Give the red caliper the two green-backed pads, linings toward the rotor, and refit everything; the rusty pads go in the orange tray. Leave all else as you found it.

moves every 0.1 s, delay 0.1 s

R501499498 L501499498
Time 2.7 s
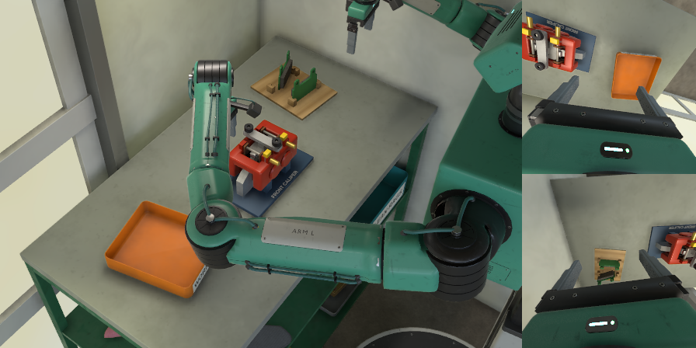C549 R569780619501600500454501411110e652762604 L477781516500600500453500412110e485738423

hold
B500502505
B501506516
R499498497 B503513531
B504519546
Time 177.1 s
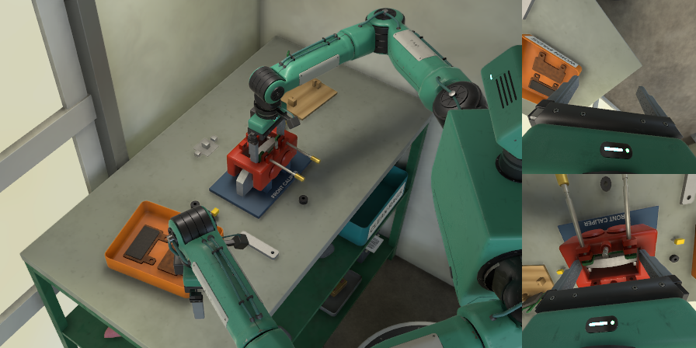C549 R507823560502600501443502418110e583766611 L470807437500600500504500400110e523765361

R502476501
R503476507500499500500
R505484524500497500500
R507493542500495501500
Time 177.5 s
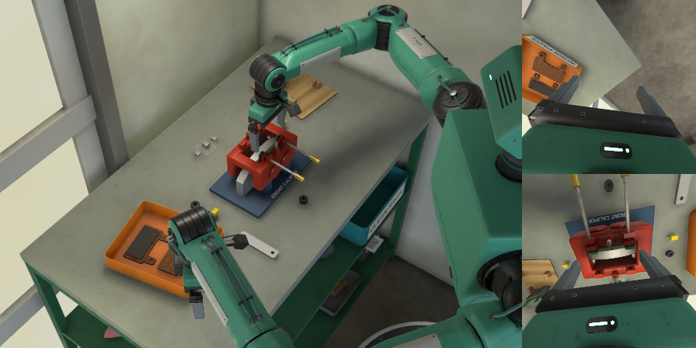C549 R508814565502600501445502417110e586762612 L470807437500600500504500400110e523765361

R508498551500494501500
R508499552500494500500
R508499552500494500500
R507499551500494501500
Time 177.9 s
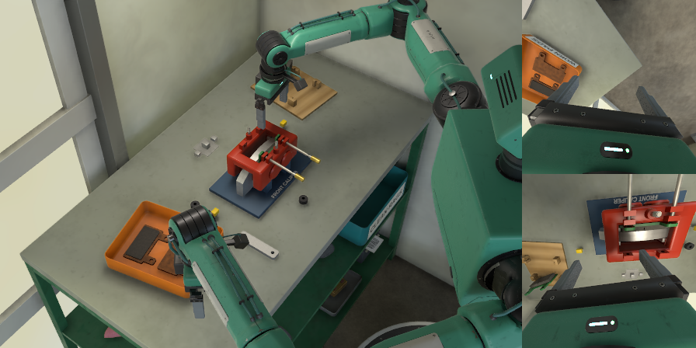C549 R511814588501600500453501412110e599756615 L470807437500600500504500400110e523765361

R508498551500493501500
R509498552501493501500
R508499552501494501500
R508499551500494500500
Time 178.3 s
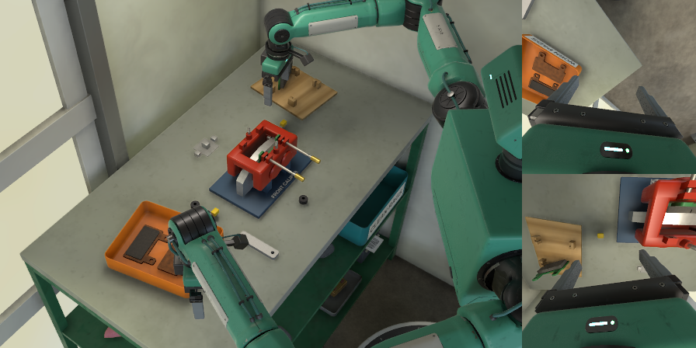C549 R514814608500600500461500408110e605751616 L470807437500600500504500400110e523765361

R508500551500494500500
R508502550501495501500
R508505549501496501500
R508508548501497500500
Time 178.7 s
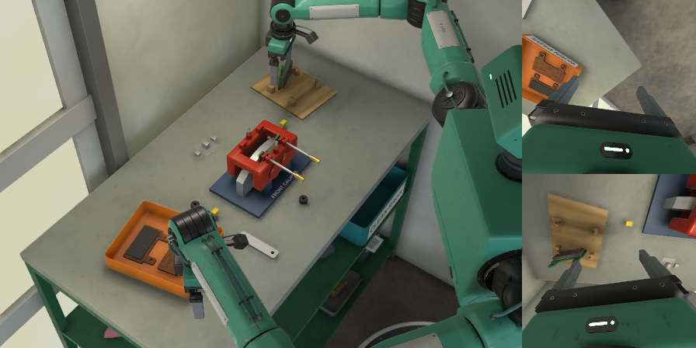C549 R516815630499600500469500405110e608749616 L470807437500600500504500400110e523765361

R508512547
R507515546
R507515544
R507514540
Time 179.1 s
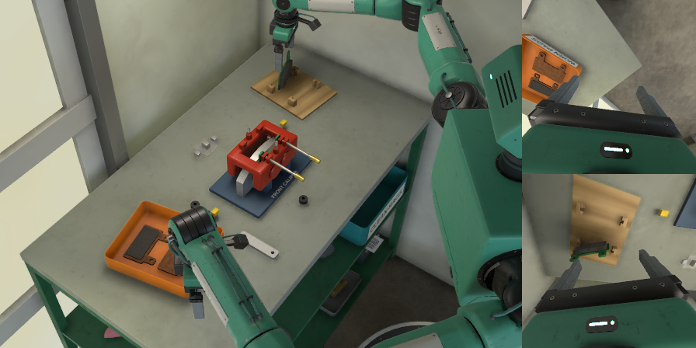C549 R519821652499600500471500404110e606752616 L470807437500600500504500400110e523765361

R505511530
R503506518
R502502507
hold
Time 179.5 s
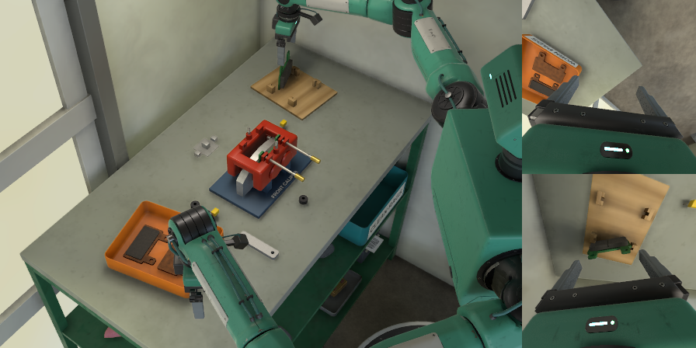C549 R521825664499600500471500404110e600756615 L470807437500600500504500400110e523765361

hold
R501498499
hold
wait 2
R501504498
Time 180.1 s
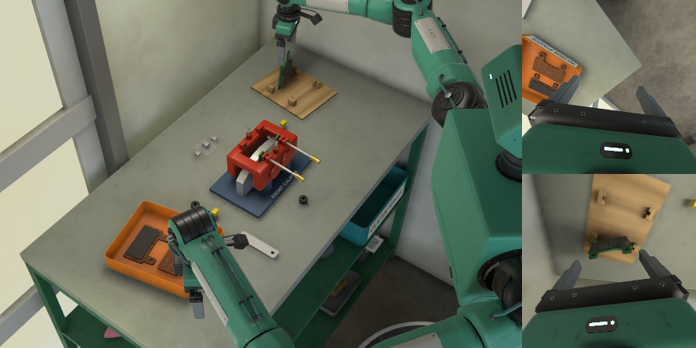C549 R521825664499600500471500404110e600756615 L470807437500600500504500400110e523765361

R502510498500500501500
R502515498
R502518499
R501516499
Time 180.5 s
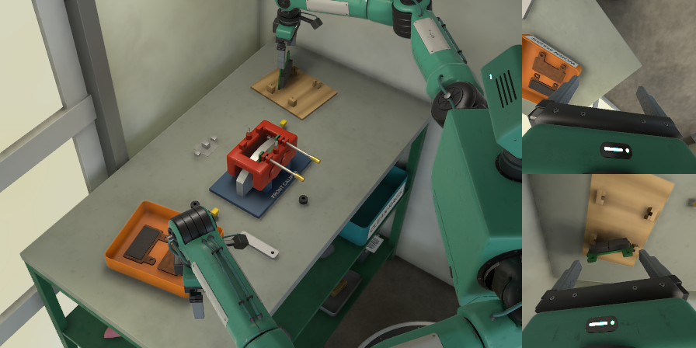C549 R521829663499600500471500404110e600757615 L470807437500600500504500400110e523765361

R501511499e494503499
R501505499
hold
hold
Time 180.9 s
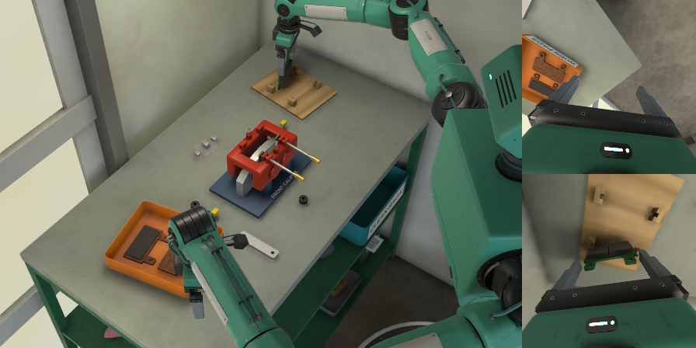C549 R521835663499600500471500404110e599758615 L470807437500600500504500400110e523765361

R501499499500500500460
R501499499500500500460
R501498499500500500460
R502498499500500500490
